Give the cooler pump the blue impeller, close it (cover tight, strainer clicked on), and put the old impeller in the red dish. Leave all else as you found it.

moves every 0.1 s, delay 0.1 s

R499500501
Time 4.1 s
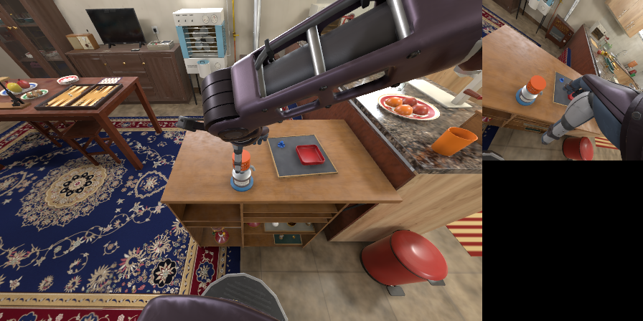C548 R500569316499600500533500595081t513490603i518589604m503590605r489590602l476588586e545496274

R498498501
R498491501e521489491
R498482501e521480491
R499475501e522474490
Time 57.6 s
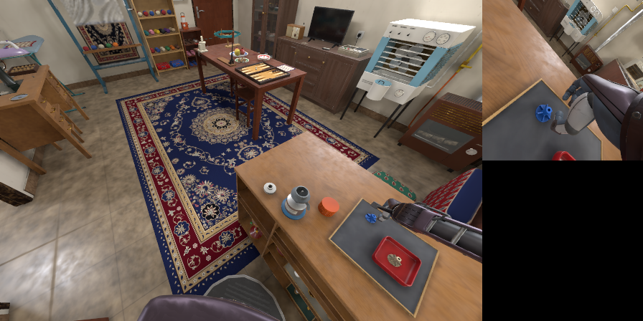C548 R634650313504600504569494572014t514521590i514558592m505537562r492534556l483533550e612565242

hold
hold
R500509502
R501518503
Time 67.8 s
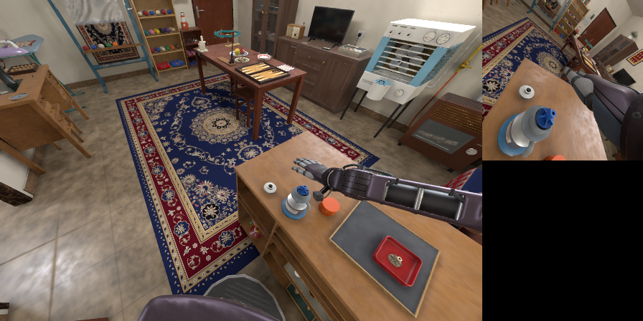C548 R556622329497598519478481596025t547587564i522620582m504629585r485621582l467603572e608557255

R493518504517508503500
R493518504517508503500t498501499
R493519504515507502500t500500499
R494521504513506502500e491534494
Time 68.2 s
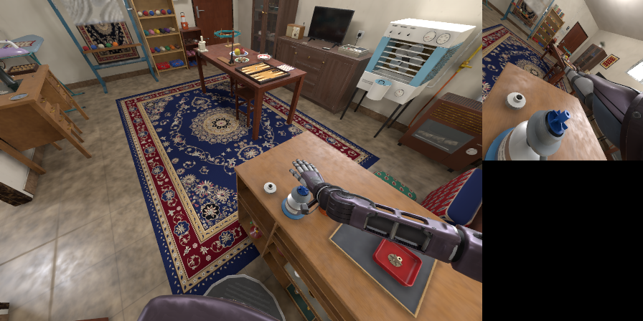C548 R553629332496591540489460591024t546588562i522620582m504629585r485621582l467603572e606575251

R495522503t501500500
R496520501
R498516500501500500500
R499512500
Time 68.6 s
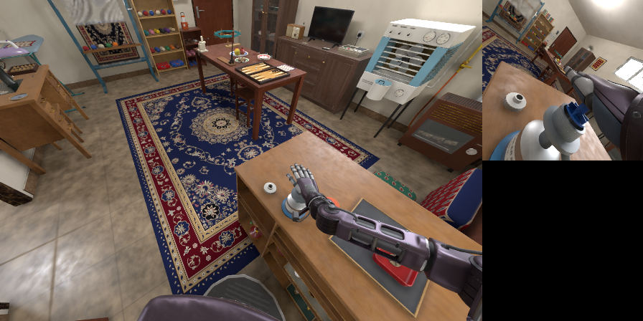C548 R553637333496588547493453588025t547587562i522620582m504629585r485621582l467603572e603583250

R499510500
R499509500t501500500
R499510500
R500512499
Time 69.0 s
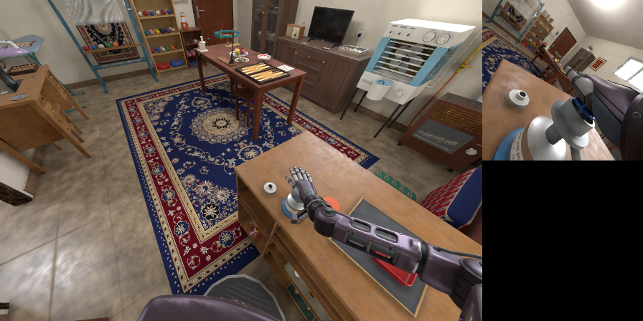C548 R553640333496588547492453588025t548587562i522620582m504629585r485621582l467603572e602586251

R500515499t498501500
R500515499t497501501
R500517498
R500520498
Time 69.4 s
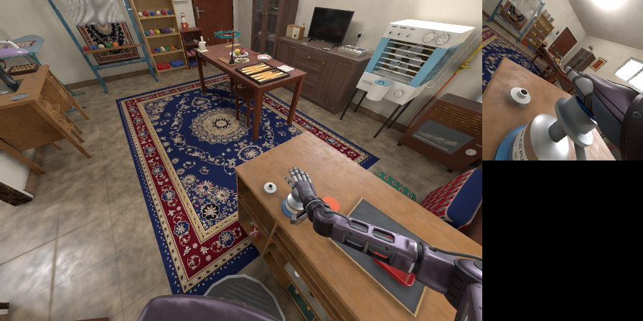C548 R553643334497588547492453588024t546588563i522620582m504629585r485621582l467603572e602587251

R499520500t501500500
R499518501
R500519500e496508500
Rt498501500
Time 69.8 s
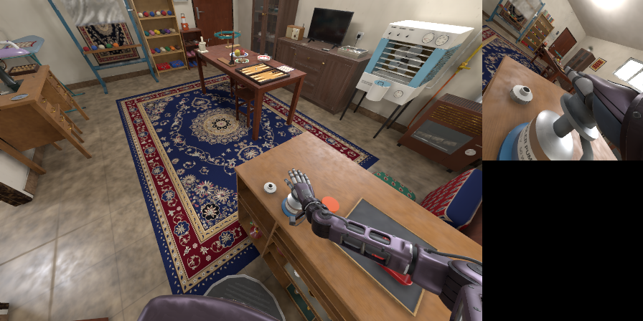C548 R553644334497588547492453588025t547587562i522620582m504629585r485621582l467603572e601588252

Rt497501500
hold
Rt499500500
R500513500t502499500
R500503500
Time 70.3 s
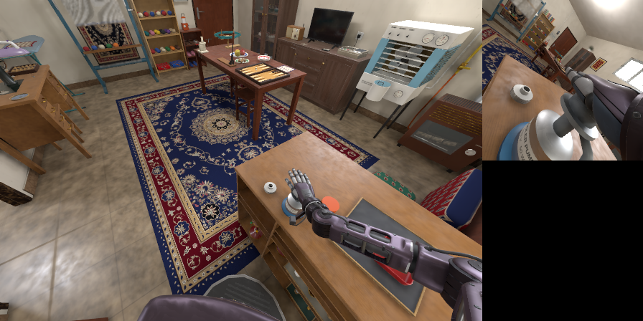C548 R553644334498588547491453588024t544588563i522620582m504629585r485621582l467603572e602587253

R500492501499500502500
R500479500497499501500
R500470500493497499500
R500469498488496498500e511458512
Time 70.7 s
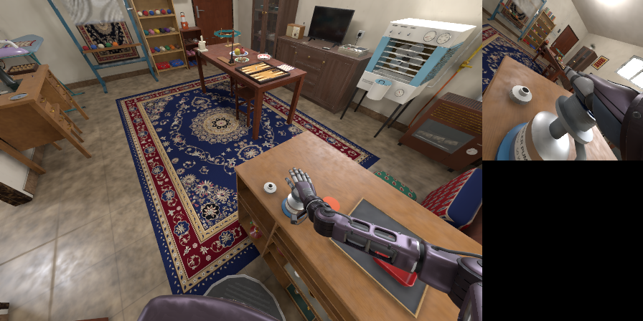C548 R553639332497590543491457590025t546587562i522620582m504629585r485621582l467603572e603581252

R501472497485495498500
R503474496484495497500
R504474494483495497500
R504475493483495497500
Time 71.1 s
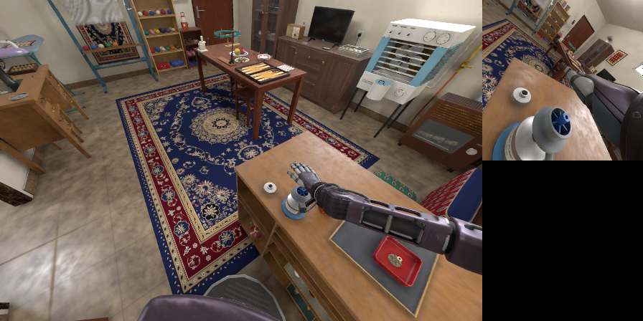C548 R554628331498597523484476596025t546587562i522620582m504629585r485621582l467603572e606563257

R504477492484495498500
R504479493486495498500
R503485495489497498500e497469504
R501492497e497482503
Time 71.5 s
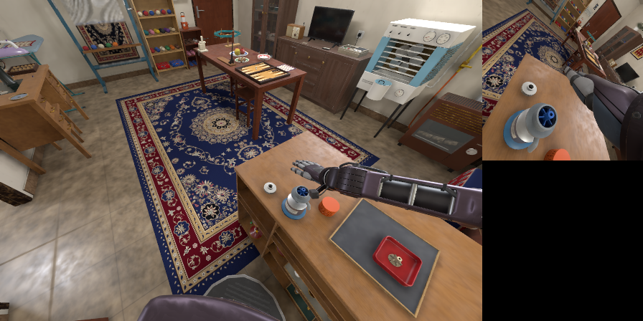C548 R556619327500600503477497597025t546587562i522620582m504629585r485621582l467603572e605548260

hold
hold
hold
hold
R498500500
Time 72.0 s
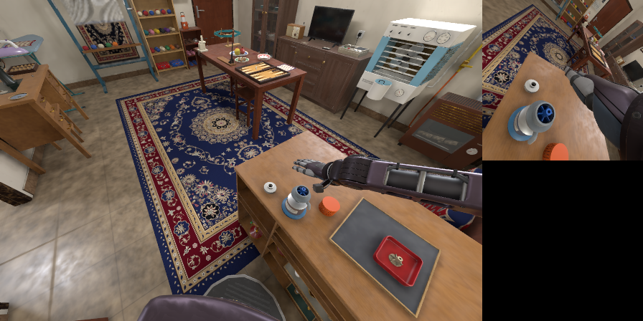C548 R557617327501600500476500597025t546587562i522620582m504629585r485621582l467603572e605545260

Rt503499501i500499502m500499501
Rt516484510i499492509m500494506r500493507l500499501
Rt518460525i499483515m501483513r502459520l501485511
Rt500436537i498475518m501470517r505423503l509449512
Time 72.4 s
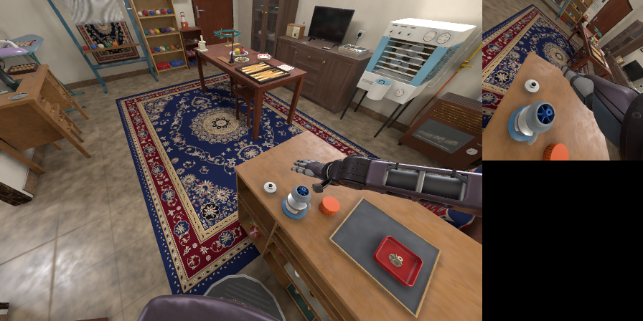C548 R556617327501600500476500597031t560574571i522613590m504622592r485610591l467600575e605545260

Rt464423534i498477515m501469514r506423471l515433487
Rt451437519m501477507r504453455l512448469
Rt463460504r502486467l509479467
Rl505498484
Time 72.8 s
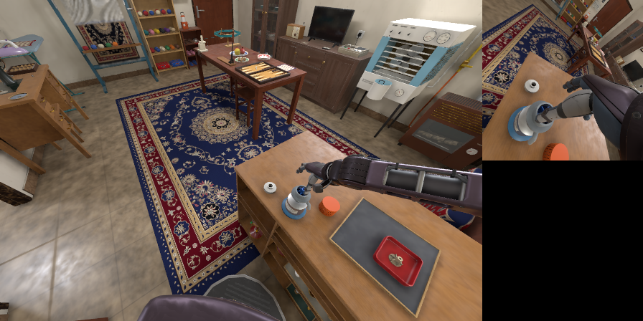C548 R556617327501600500476500597081t521496605i520590604m505591605r491534559l481533556e605545260

Rt492493498i500499501l501500495
Rr500500499l501500498
R494500504500502500500t496504501i500493502m500495500
R486500513500505500500i500493501
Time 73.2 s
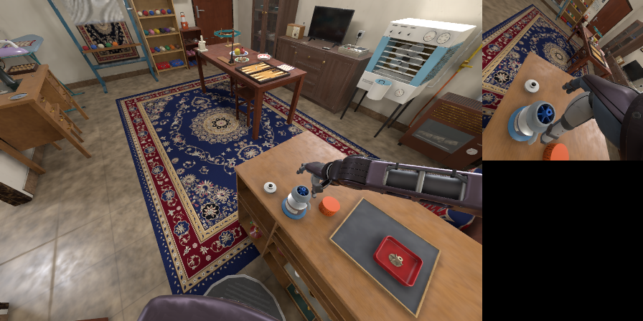C548 R556617327501600500477500597081t513490603i520588605m505589605r492534556l482533551e604546261

R476501523500509500500t499504501m500495500l500500499
R468503532500512500500t500503501i501500500m500499500
R465511535500514500500t500508501i500498500m500497500r500500499l500500499e465513541
R466523534501516500500t500501500i500499500m500499500r500501500
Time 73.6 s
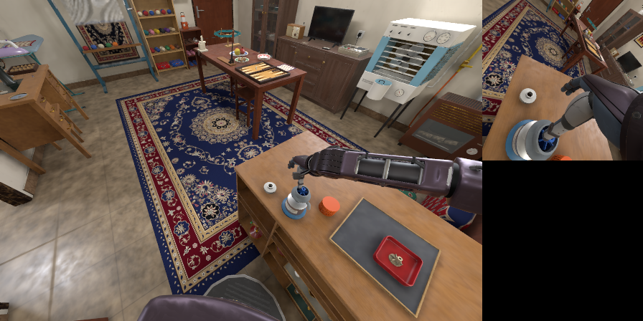C548 R545620339500600499492501600076t513495605i520583605m505584605r492534555l482533550e594549275

R472536527501516500500t500504500i500497500m500497500r500500499
R479546520501516500500t500497499i500501500m500499500r500500501
R485549514501515500500m500501500e468539517
R489546510501514500500i500502500m500501500e470534513
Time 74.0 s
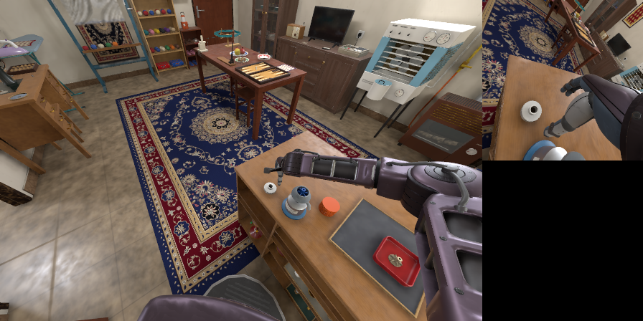C548 R536637348500600499514501599073t513497605i520582605m505582605r492534556l482533550e580564285

R491539508501512500500
R493531506501509499500
R495520504500506499500
R497509501
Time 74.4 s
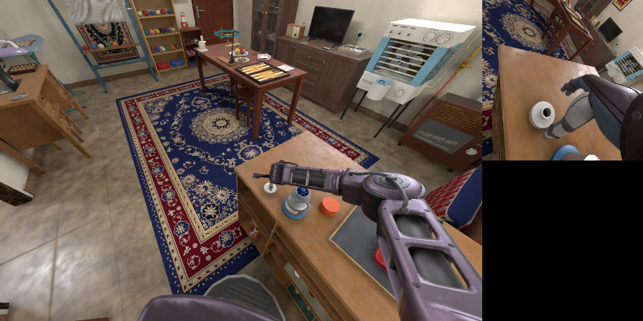C548 R534650351500600500528500596075t513496604i520583605m505583605r492534556l482533550e571574287

hold
R499500499501500500500
hold
hold
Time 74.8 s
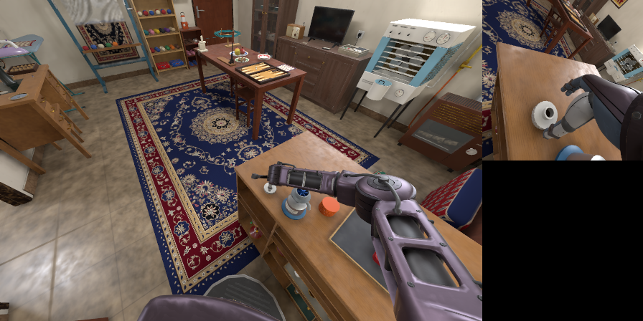C548 R533651351500600500528500596075t513496604i520583605m505583605r492534556l482533550e571575288

R500507499
R500516498
R499522498
R499524499t500501500i500499500
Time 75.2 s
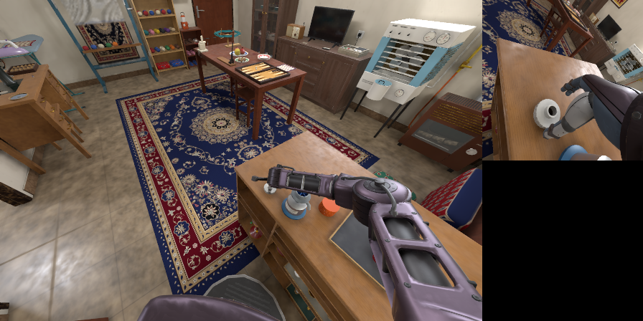C548 R534656351500600500528500596075t513495604i520583605m505583605r492534556l482533550e569578287

R499521500t500510501i500496501m500495500r500500499
R499517500t500505500i500495500e492509499
R499511499t500504500m500495500
R499505499t500503499i500497499m500495500
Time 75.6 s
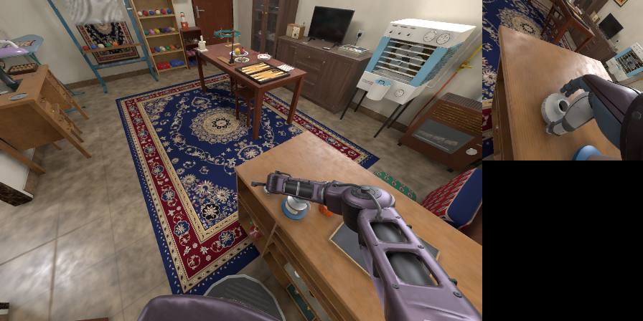C548 R534663351500600500528500596064t513502605i520578606m505578605r492534555l482533550e566583286

Rt500504500i500496500m500495500
R499500500t500505500i500495500m500495500
Rt500505500i500494500m500495500
Rt500505500i500495500m500495500
Rt500499500i500495500m501500500
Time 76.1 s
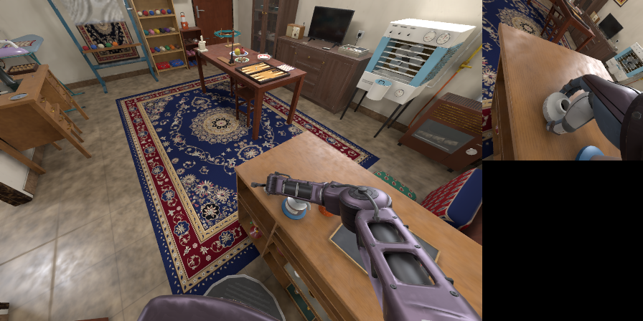C548 R533664351500600500528500596054t513506604i520572605m505573605r492534555l482533550e566583286

Rt500507500i500497500m500497500
Rt501521498i499491500m500491499r500500498l500500499
Rt502534494i499486499m499485497l501500498
Rt502534492i499484498m500484496r500500497
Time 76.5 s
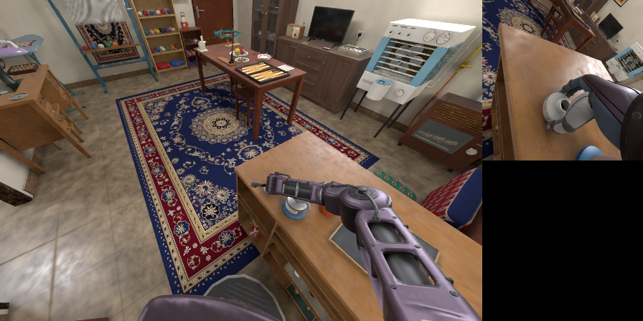C548 R533664351500600500528500596051t513508605i520571606m505572605r492534554l482533549e566583286

Rt502534492i499482498m500482496l501501498
Rr500500498l501500498
R500493499r500500498l500500498
R500482499i498482497r500500498l500500498
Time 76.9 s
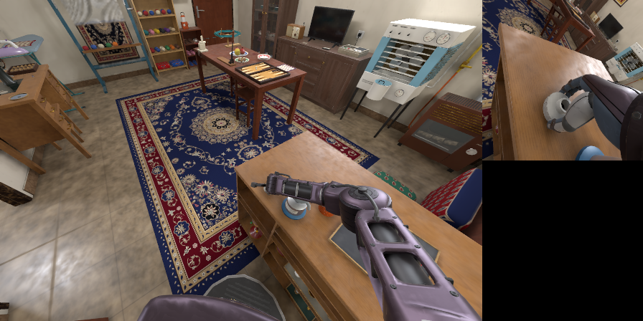C548 R534663351500600500528500596050t513509605i521571606m506572605r492534551l483533546e566583286

R499475499500496500500
R499475499500489500500r500500498l500500498
R500477498500484500500e517478500
R501479497500481500500
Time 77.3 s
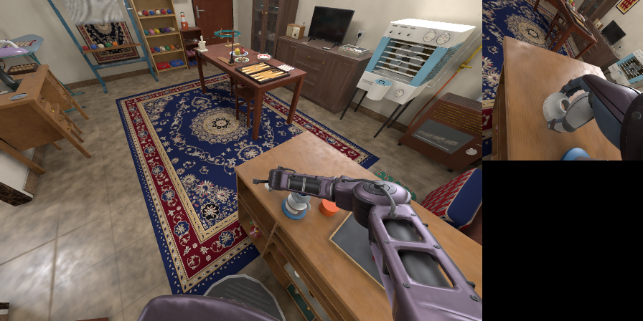C548 R534654351500600500516500599050t513508605i521570605m506572605r492533549l482533544e572576286

R502480497500480500500
R502481497499481500500t503534491r500501499l500501499
R502480496499481500500
R502481496500481500500
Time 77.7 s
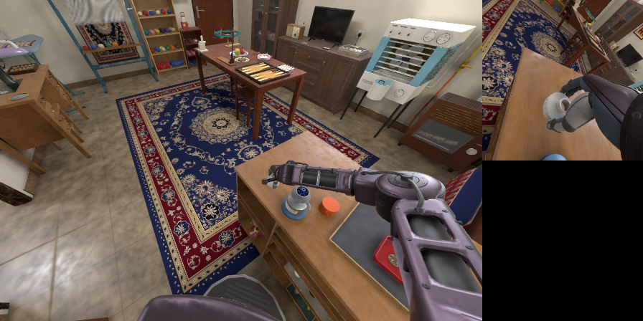C548 R535646350500600500489500599050t513508605i521570605m506572605r492534548l482534543e578567285

R503481495500480500500e509473499
R504481495500480500500r499501499l500501500e507471499
R503481495499480500500e506473498
R503482494499481500500e506477498
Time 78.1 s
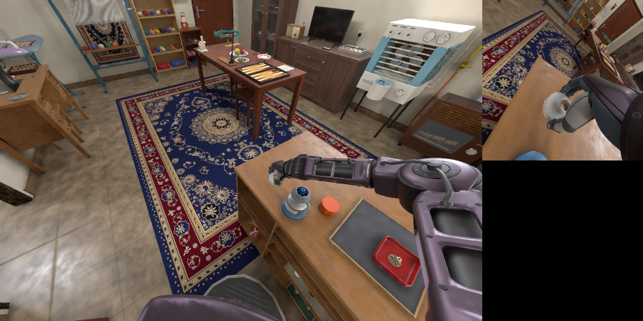C548 R536639348500600500462500592050t513508605i521570605m506572605r491535547l482535543e582558285

R504482494500481500500
R504481494500481500500
R504480495500481500500
R503482494500480500500
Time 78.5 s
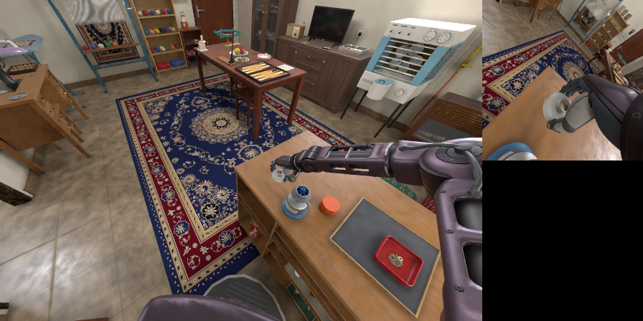C548 R539630346500600500439500579050t513508605i521570605m506572605r491535547l482535543e584548283

R505483492499480500500
R507483491500480500500
R507485490500480500500
R507486489500480500500
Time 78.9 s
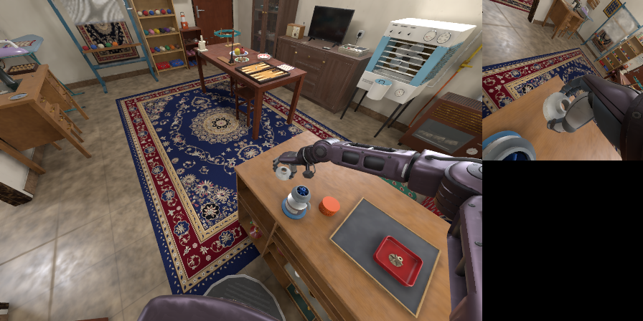C548 R541624343500600500420500560050t513508605i521570605m506572605r491535547l482535543e591555277

R509488488500480500500
R510490487500480500500e507504492
R511493486500480500500e505502494
R511495486500480500500
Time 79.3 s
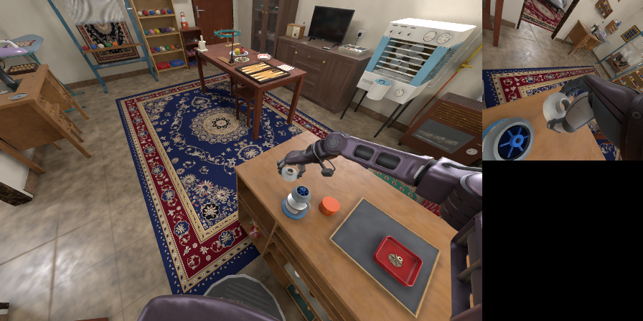C548 R546621338500600500406500535050t513508605i521570605m506572605r491535547l482535543e594558274

R512497486500480499500
R512499486500481499500
R513501486500481500500
R512502485500480500500
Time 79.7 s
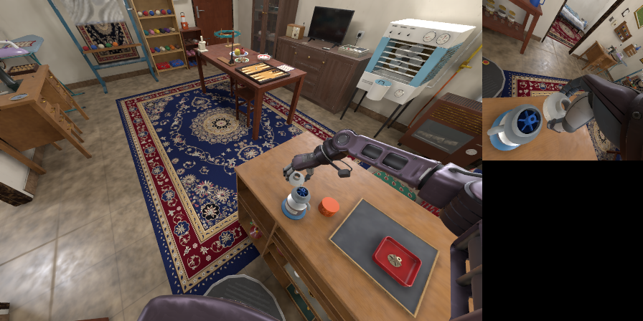C548 R551620332500600500400500508050t513508605i521570605m506572605r491535547l482535543e595560273

R512502486500480500500
R512502486499481499500
R509502489499486499500
R504501494500493500500
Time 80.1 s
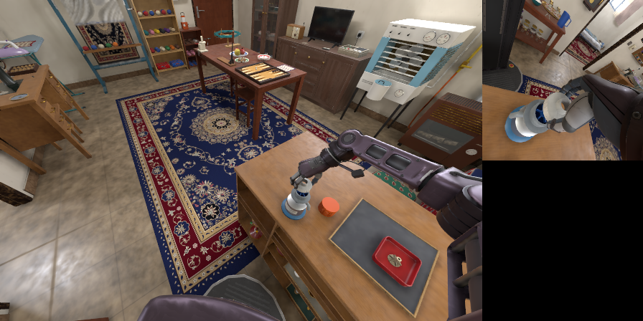C548 R556622327500600500401500483050t513508605i521570605m506572605r491535547l482535543e595562272

R500499498500498500500
hold
hold
R499510499e499502501
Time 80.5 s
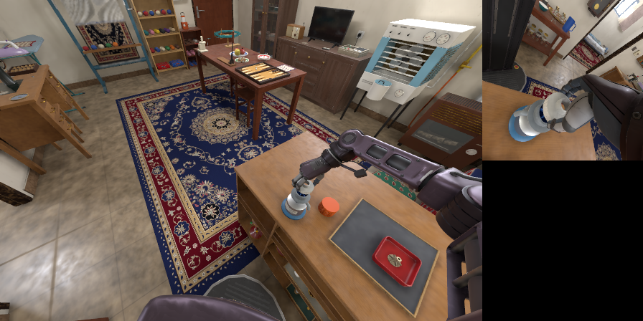C548 R556621327500600500402500481050t513508605i521570605m506572605r491535547l482535543e595562272

R499519499500501500500
R499520499
R499516499500501499500
R499511499
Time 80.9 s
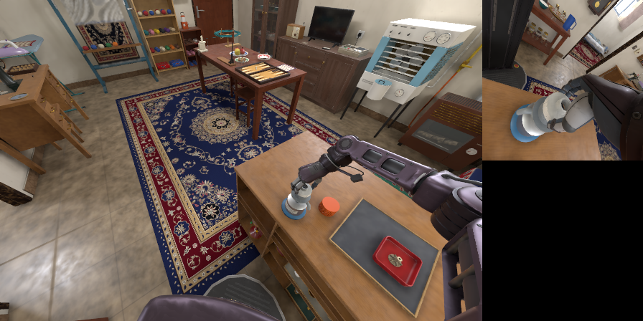C548 R557628327500600500402500482050t513508605i521570605m506572605r491535547l482535543e594565273

R498507499
R498504500
R499504500501503500500t504534491i497483497r500501500
R499505500500514500500
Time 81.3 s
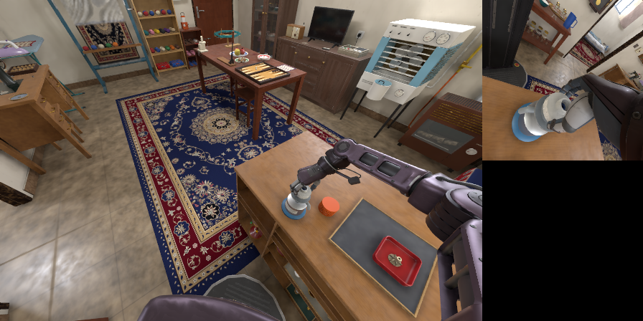C548 R557630327500600500401500484050t514508605i521570605m506571605r491535547l482535543e594566273

R499505500500528500500e516497483
R499506500500540500500e521493476
R500507499500546500500e521489475
R500507499500545500500e516485481
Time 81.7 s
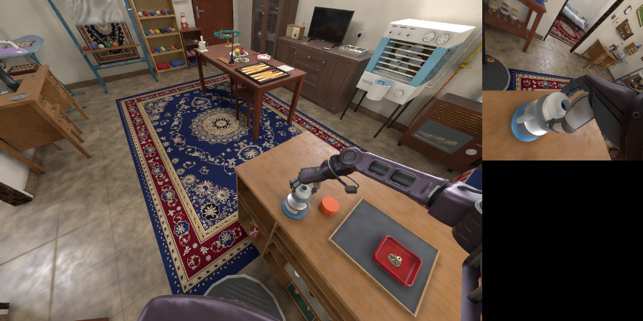C548 R557630327501600500405500532050t516508604i519570605m505570605r491536547l482535543e601563266

R500507500500541500500t500535491i498483498m500485497e509479490
R500507500500537500500
R500507499500532500500e499477503
R499507498499528501500e502495498
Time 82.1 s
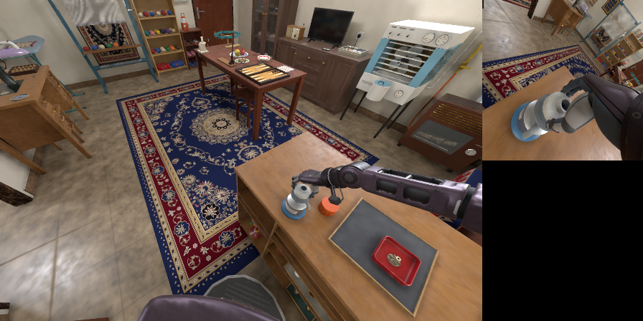C548 R557631328501600501433500575050t515508604i519570605m505570605r491536547l482535543e604553264

R499507499499526501500t499535492i499483498
R500507499499532500500
R500507500499541499500e503538490
R501507500500548500500e497537497
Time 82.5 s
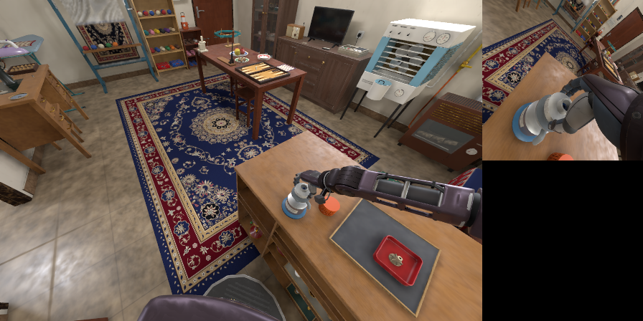C548 R556629327501600500471501596050t511508604i520570605m505572605r491536547l482535543e605559260

R502507500501551500500t505534492m500483497e491528507
R501506500500548500500e486519516
R501505499500543500500e483509522
R501503499500530500500e486497520
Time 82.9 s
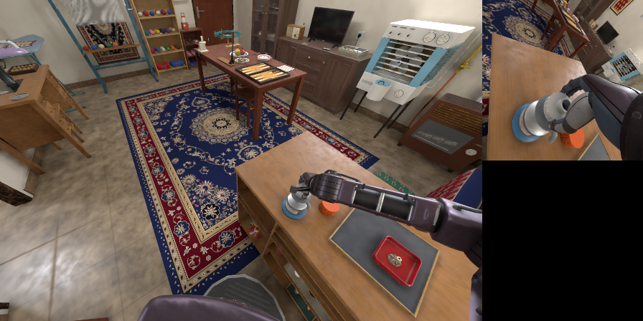C548 R557630327500600500535500594050t512508604i520570605m506572605r491536547l482535543e601567265

R501501499500515499500
R500499499e496492507
R500497499e499490504
R500496499e499491503
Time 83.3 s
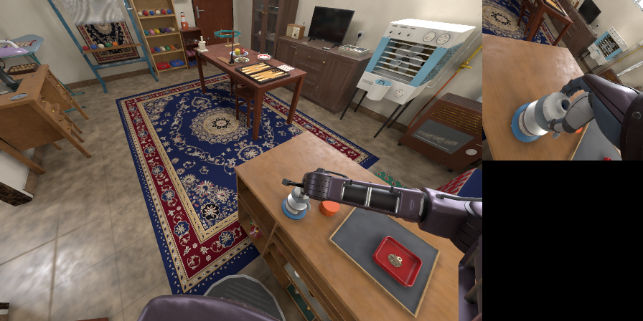C548 R557630327500600500547500588050t514508604i520571605m506571605r491536547l482535543e598564268

hold
R500497499
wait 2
R499498499500501500500t500524496i498487499m500488498
R499499499t500507500i500496500m500496500e499493503
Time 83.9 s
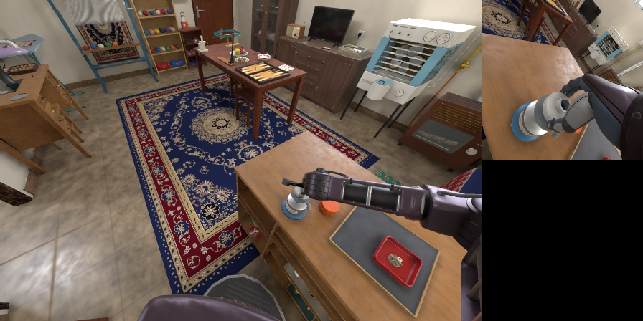C548 R557630326500600500547500588050t514508604i520571605m506572605r491536547l482535543e598563269

Rt500499500i500501500m500501500e498491504
R499497499t500497500i500503500m500503500
R499495499t500494500i500505500m500505500e500489502
R499492501t499488500i499511500m500511500r500499504l500500502e499487503
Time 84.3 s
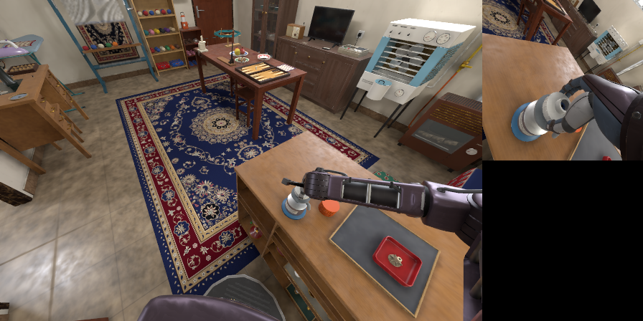C548 R557629327500600500547500588056t514506604i520574605m506574605r491536547l482535543e598559270

R498491506t499492500i500508500m500508500r500499503l500498504e496486506
R498491513t499497500i500502500m500502500r500498506l500499503e495488507
R497494523t499502500r500499504l501499504e489493512
R497498528r500499504l501499503
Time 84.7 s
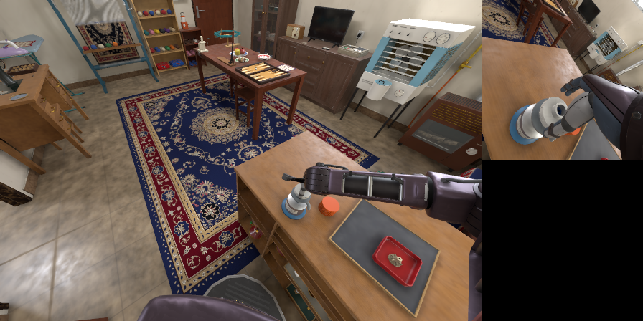C548 R556625330500600500547500588071t513497605i520581605m506582606r491534552l481534546e595554274

R497503520
R498508508
R500506504r500500501l500500501
R502505505t501502500
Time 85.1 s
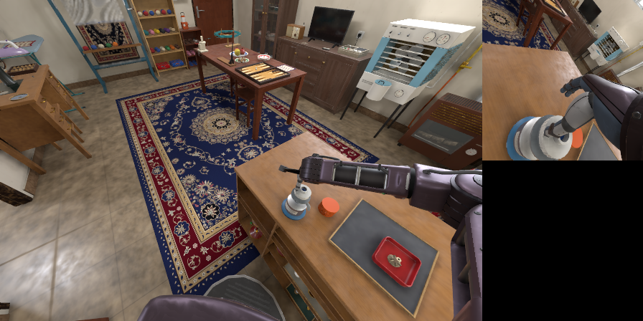C548 R556628338500600500547500588070t512497604i520580605m506580606r491533555l482533549e592557276

R505505509
R509504512t501506501
R514504511t500508501
R518504508t499509501
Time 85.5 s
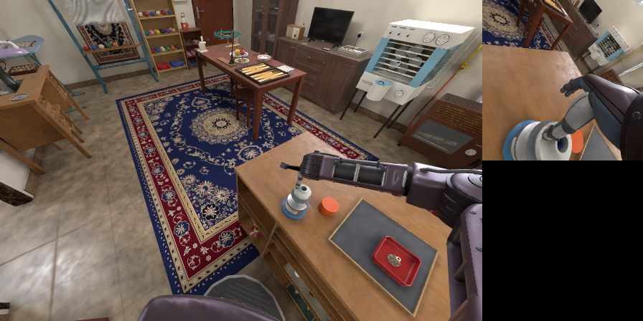C548 R559628342499600499547501588074t514494604i520580605m506580606r491534556l482533550e592557277

R519504501t498510501
R519504495t497510501
R517504490
R514505485t496509501
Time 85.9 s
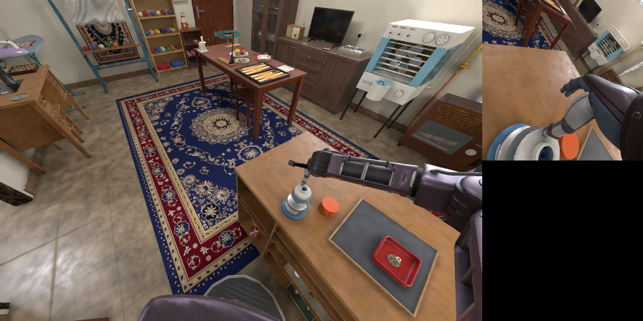C548 R565628342499600499548501588070t515497604i520580605m506580606r491534556l482533550e596557273

R508505482t495508501
R503505480
R497506480t494506501
R492506482t494504500
